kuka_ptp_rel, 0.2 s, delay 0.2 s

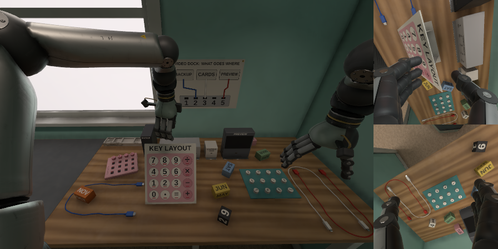R joints 137 22 -128 88 -75 43 58, 568 -181 1061, 0 0 -100, 0 100 0, 126, tips 0 -75 145, 23 74 147, 0 74 147, -23 74 147. L joints -38 144 47 95 -76 32 -35, 566 299 1058, 10 4 -99, 99 11 11, 52, tips 0 37 145, 23 -32 147, 0 -32 147, -23 -32 147. Torso joints 642. Base. Head 24 31. Camera 137 37 1392, 78 34 -52, 40 -92 0

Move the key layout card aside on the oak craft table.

L: PTP_REL {A1 -1.08, A2 0.77, A3 0.21, A4 -1.21, A5 -0.06, A6 -0.45, A7 5.31}
L: GRIP(50.2)
